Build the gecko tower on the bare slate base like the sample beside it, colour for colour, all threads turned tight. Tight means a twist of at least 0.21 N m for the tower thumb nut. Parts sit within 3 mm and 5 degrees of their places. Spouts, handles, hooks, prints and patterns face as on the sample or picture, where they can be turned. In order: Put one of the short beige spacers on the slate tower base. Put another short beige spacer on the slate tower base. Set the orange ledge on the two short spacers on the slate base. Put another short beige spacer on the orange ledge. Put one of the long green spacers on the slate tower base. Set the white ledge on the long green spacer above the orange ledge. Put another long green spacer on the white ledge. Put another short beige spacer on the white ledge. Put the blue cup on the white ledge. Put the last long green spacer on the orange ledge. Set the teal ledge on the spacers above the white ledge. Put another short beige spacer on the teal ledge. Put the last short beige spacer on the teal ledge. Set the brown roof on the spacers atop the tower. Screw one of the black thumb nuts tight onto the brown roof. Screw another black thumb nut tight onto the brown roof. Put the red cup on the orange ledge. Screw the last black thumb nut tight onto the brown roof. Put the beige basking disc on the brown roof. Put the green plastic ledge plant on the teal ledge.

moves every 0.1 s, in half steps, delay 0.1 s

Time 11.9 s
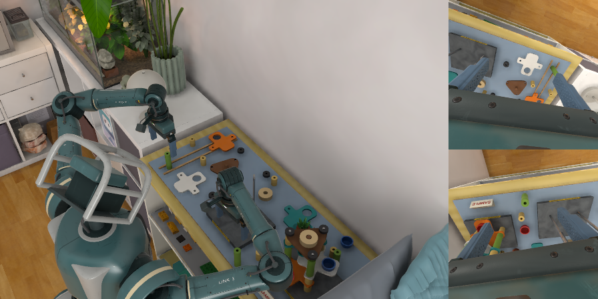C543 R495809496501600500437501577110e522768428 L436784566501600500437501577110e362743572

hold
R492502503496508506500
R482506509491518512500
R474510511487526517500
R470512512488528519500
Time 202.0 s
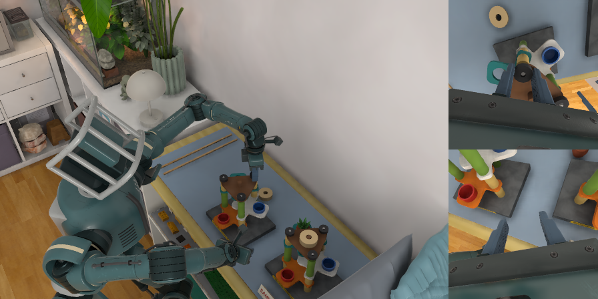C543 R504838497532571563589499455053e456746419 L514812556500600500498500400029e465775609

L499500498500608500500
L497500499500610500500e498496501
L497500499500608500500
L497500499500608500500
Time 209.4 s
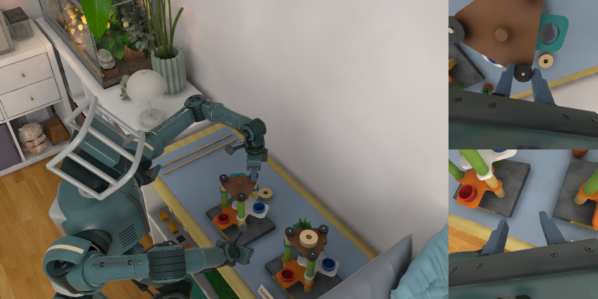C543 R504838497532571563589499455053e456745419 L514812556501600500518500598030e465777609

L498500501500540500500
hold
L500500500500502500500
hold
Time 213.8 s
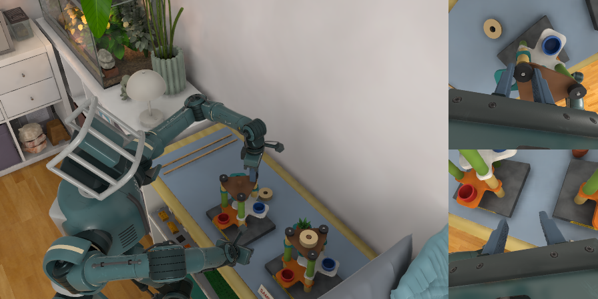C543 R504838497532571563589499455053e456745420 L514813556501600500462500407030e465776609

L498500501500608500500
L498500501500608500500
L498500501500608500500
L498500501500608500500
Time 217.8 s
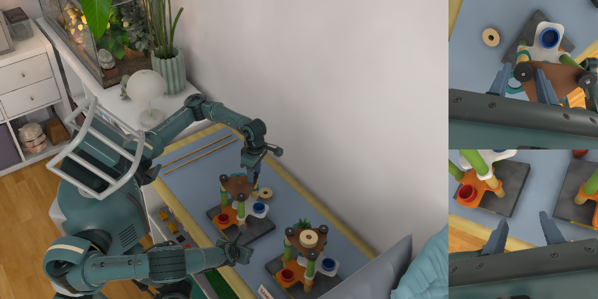C543 R504838497532571563589499455053e456745419 L514813556501600500456500410040e465776609

L500500500500396500500
L500500500500396500500e498492501
L500500500500396500500
L500500500500404500495
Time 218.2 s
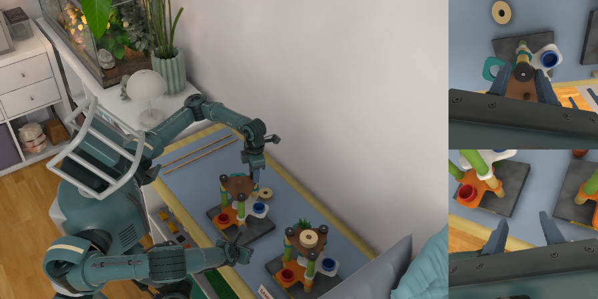C543 R504838497532571563589499455053e456745419 L514813556501600499531499405040e465775609

L500500500500442500500
L500500500500486500495
L500500500500516500500
L498500501500534500495
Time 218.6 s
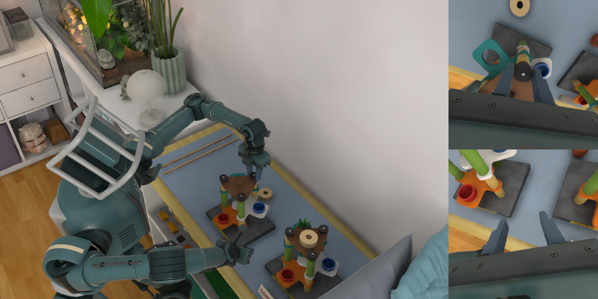C543 R504838497532571563589499455053e456746419 L514813556501600499568499427030e465775609

L498500501500562500500
L498500501500590500495
L500500500500604500504
L500500500500606500500
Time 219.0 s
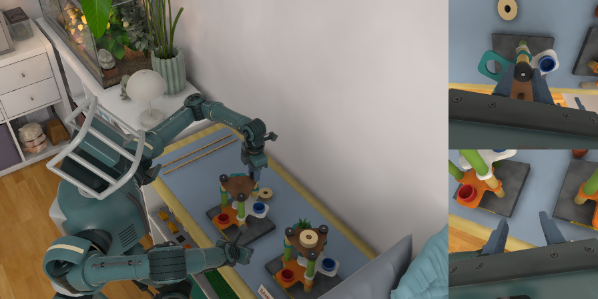C543 R504838497532571563589499455053e456746419 L514813556501600499532499405029e465776609

L498500501502606499500e498496501
L498500501502606499500
L498500501500606500500
L498500501500606500500
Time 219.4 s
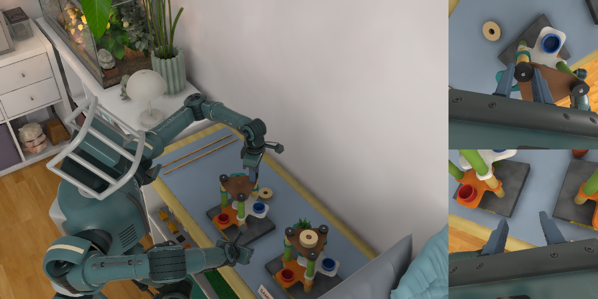C543 R504838497532571563589499455053e456745419 L514813556501600499456500410029e465775609

L500500500500606500500
L500500500500606500500
L498500501500606500500
L498500501499606498500e498496501
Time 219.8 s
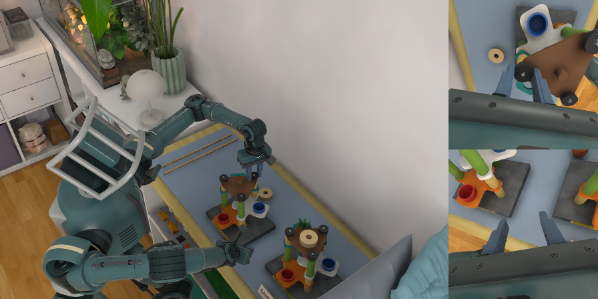C543 R504838497532571563589499455053e456745419 L514813556500600500406500467029e465776609

L498500501499606498500
L500500500500606500500
L500500500500606500500
L500500500499606498500
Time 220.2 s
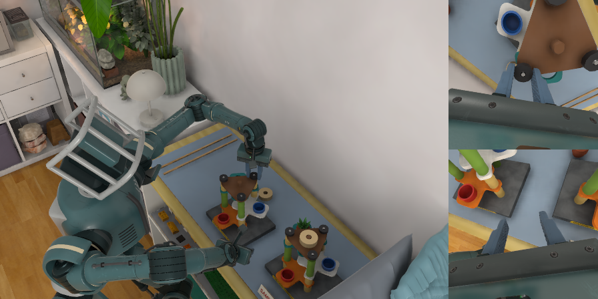C543 R504838497532571563589499455053e456746419 L514813556500600500410500543029e465776609

L498500501500606500500
L498500501500606500500e495498504
L500500500500606500500
L500500500500606500500
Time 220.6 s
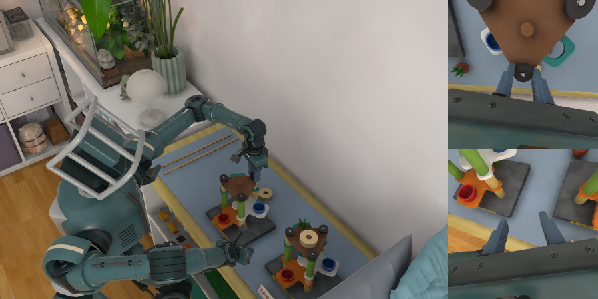C543 R504838497532571563589499455053e456746419 L514813556501600500467500594029e465777609

L500500500498606501500
L500500500498598501500
L498500501500562500500
L498500501500524500500
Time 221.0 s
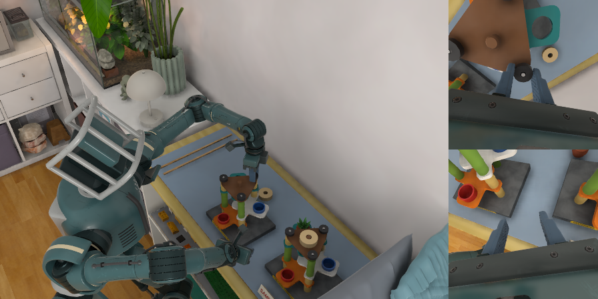C543 R504838497532571563589499455053e456746419 L514813556501600500541499591029e465777609

hold
hold
L500500500498500501511
hold
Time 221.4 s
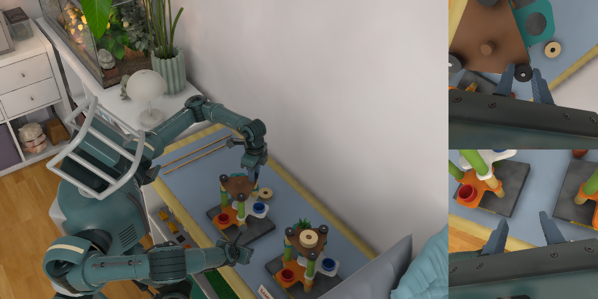C543 R504838497532571563589499455053e456746419 L514813556501600500550499586029e465777609

L500500500500498500500
hold
L500500500500492500500
L500500500500456500500e498494501
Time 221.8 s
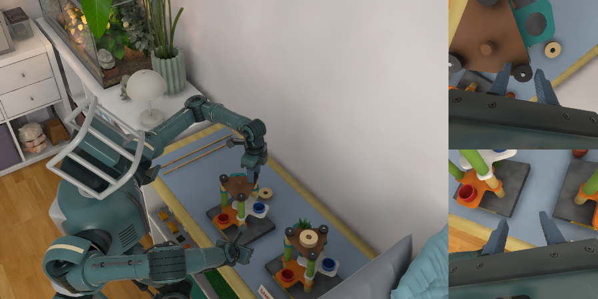C543 R504838497532571563589499455053e456746419 L514813556501600500550499587040e465777609

L500500500500414500500
L500500500500394500500
L500500500500390500500
L500500500500390500500
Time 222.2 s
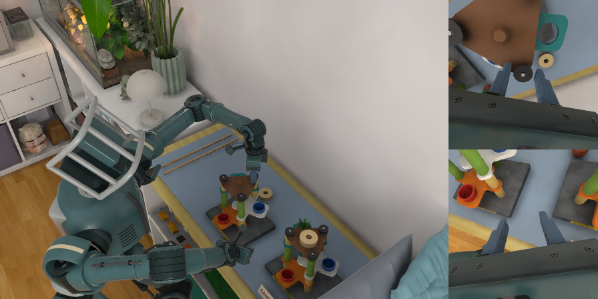C543 R504838497532571563589499455053e456746419 L514813556501600500500500600040e465777609

L500500500500390500500
L500500500500390500500e498496501
L500500500500390500500
L500500500499390498500
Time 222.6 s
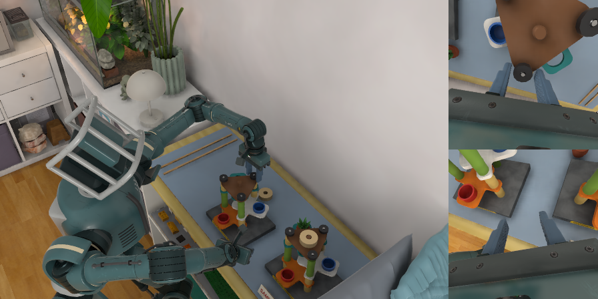C543 R504838497532571563589499455053e456746419 L514813556500600500428500569040e465777609

L500500500499390498500
L500500500500390500500e498494501
L500500500500390500500
L500500500500390500500
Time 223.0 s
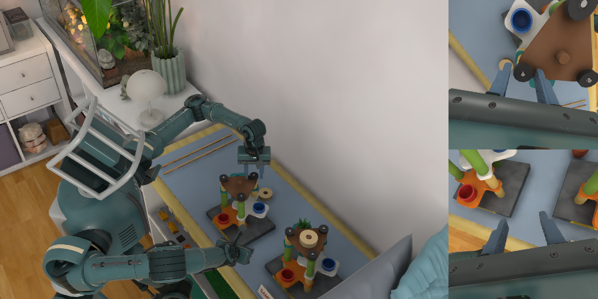C543 R504838497532571563589499455053e456745419 L514813556501600500400501496040e465776609

L500500500500390500500
L500500500500390500500
L500500500500390500500
L500500500500390500500e498494501
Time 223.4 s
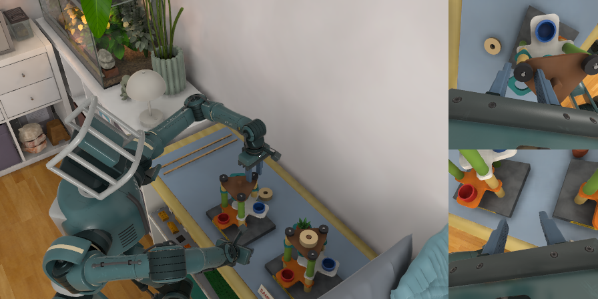C543 R504838497532571563589499455053e456745419 L514813556501600500435500424040e465776609

L500500500500390500500
L500500500500390500500
L500500500500390500500
L500500500500390500500
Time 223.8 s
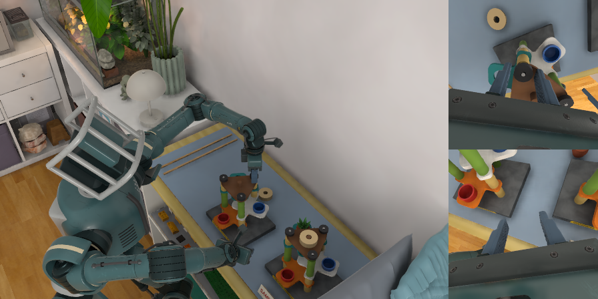C543 R504838497532571563589499455053e456745419 L514813556501600500510500401040e465775609

L500500500500390500500
L500500500500390500500
L500500500500390500500e498492501
L500500500500390500500
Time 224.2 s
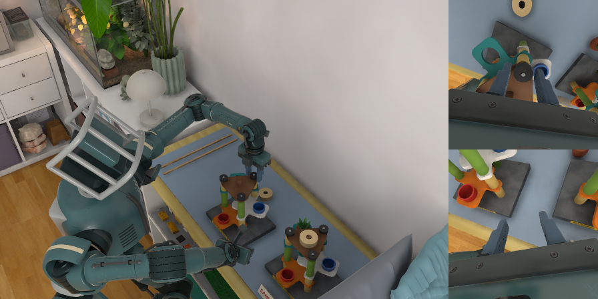C543 R504838497532571563589499455053e456745419 L514813556501600500579499439040e465776609

L500500500500398500495
L500500500500440500500
L500500500500486500495
L499500498500514500495
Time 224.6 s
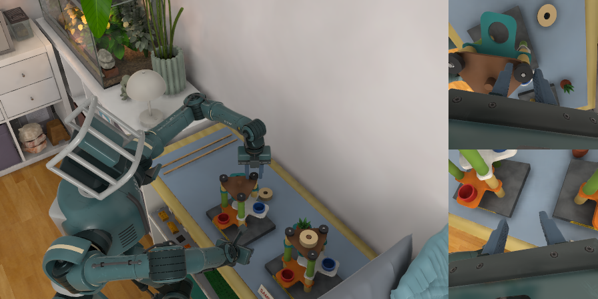C543 R504838497532571563589499455053e456745419 L514813556501600500600499501035e464775609

L500500500500532500500
L499500498500562500495
L499500498500588500500
L499500498500600500495
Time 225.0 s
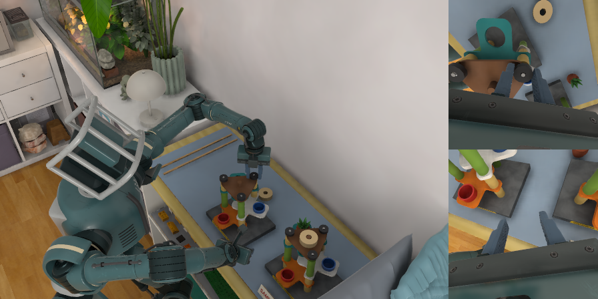C543 R504838497532571563589499455053e456745419 L514813556501600500597499476030e465775609

L497500499500602500500
L497500499500602500504e498496501
L497500499500602500500
L498500501500602500500
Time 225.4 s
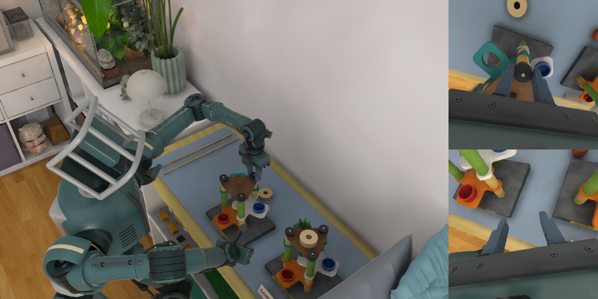C543 R504838497532571563589499455053e456745419 L514813556501600499556499417030e465775609

L498500501500602500500
L498500501500604500500
L498500501500604500500
L498500501500602500500
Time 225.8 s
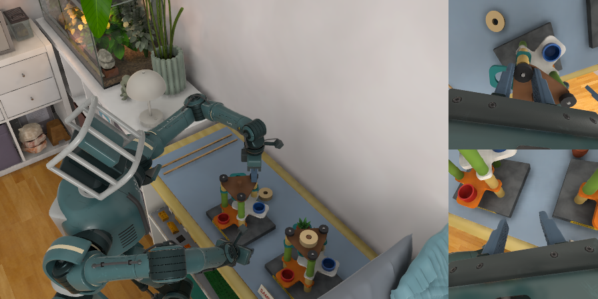C543 R504838497532571563589499455053e456745419 L514813556501600499484499401030e465776609

L498500501500602500500e498494501
L498500501500602500500
L498500501500602500500
L498500501500602500500
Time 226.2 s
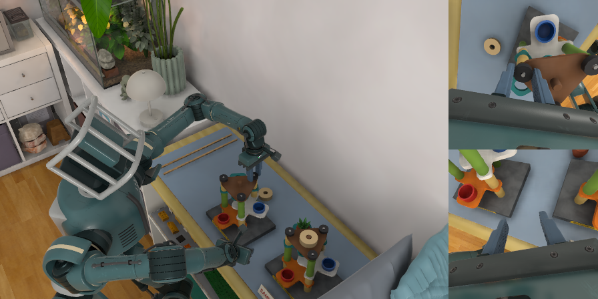C543 R504838497532571563589499455053e456745419 L514813555501600499421500438030e465775609

L498500501500602500500
L498500501500602500500
L498500501500604500500
L498500501500602500500
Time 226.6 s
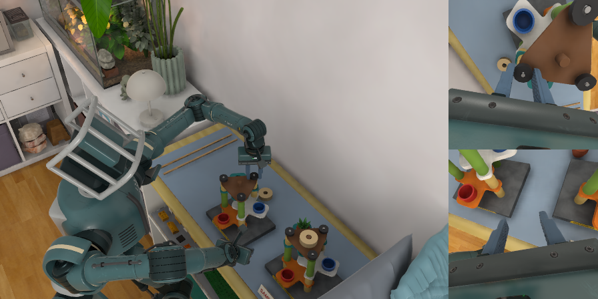C543 R504838497532571563589499455053e456745419 L514813555501600500400501509030e465776609

L500500500500600500500
L500500500500582500500e498494501
L500500500500562500500
L500500500500542500500
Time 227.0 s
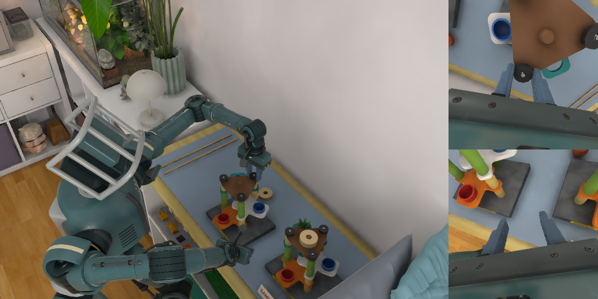C543 R504838497532571563589499455053e456745419 L514813556501600500427501568030e465776609

L500500500500530500500
L500500500500518500500
L500500500500510500500
hold
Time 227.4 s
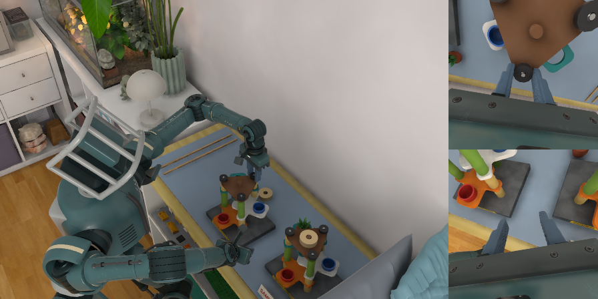C543 R504838497532571563589499455053e456745419 L514813556501600500442501581030e465776609

hold
L500500500500504500510
hold
hold
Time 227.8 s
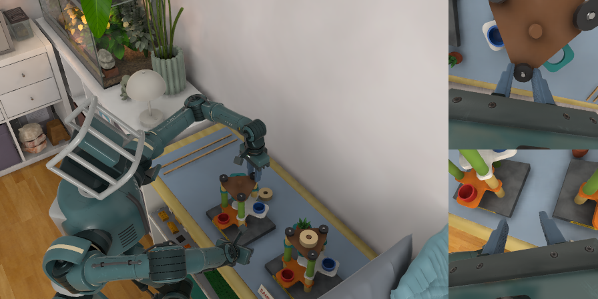C543 R504838497532571563589499455053e456745419 L514813556501600500443500582034e465776609

hold
hold
hold
L501482502498502501500
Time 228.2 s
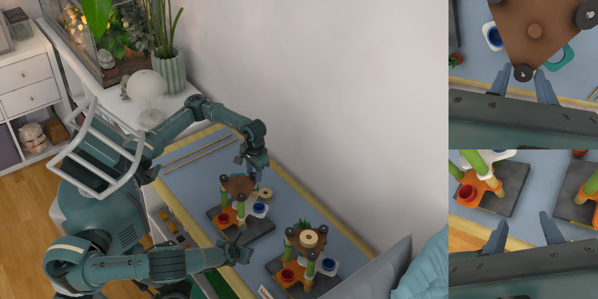C543 R504838497532571563589499455053e456745419 L514813556501600500444501583040e465776609

L503466508
L512462523498506505500
L520474540494508508530
L524512545493510511500
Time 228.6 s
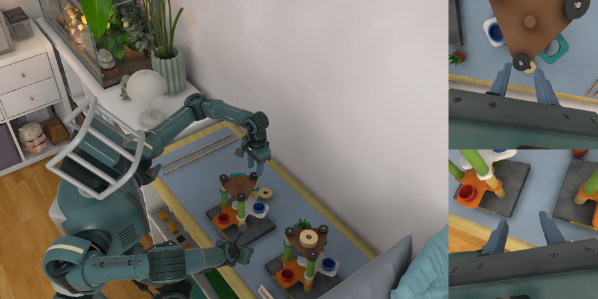C543 R504838497532571563589499455053e456745419 L516807559498600498447501585040e465775609

L520550540495510510500
L518576534495510510500
L518586534495510510500
L518590534495510510500
